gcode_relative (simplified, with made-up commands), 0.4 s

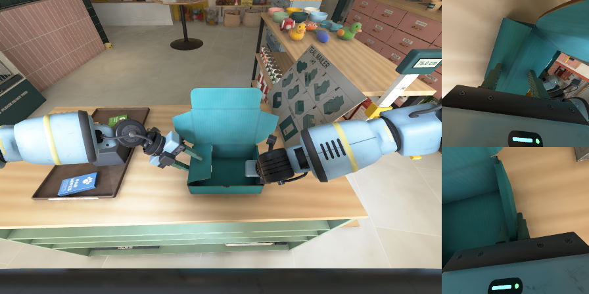R 512 -131 22, 47 0 -88, 0 -100 0, 9. L 509 95 81, 6 -68 -73, 21 -71 67, 55. Base. Head 0 50. Camera 196 0 538, 64 0 -77, 0 -100 0

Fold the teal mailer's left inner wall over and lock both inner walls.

T1 G91 G1 X0.0 Y0.0 Z0.0 A0.0 B0.0 C0.0 S8.3
T2 G91 G1 X-1.4 Y-0.5 Z-0.8 A0.0 B0.0 C0.0 S55.2
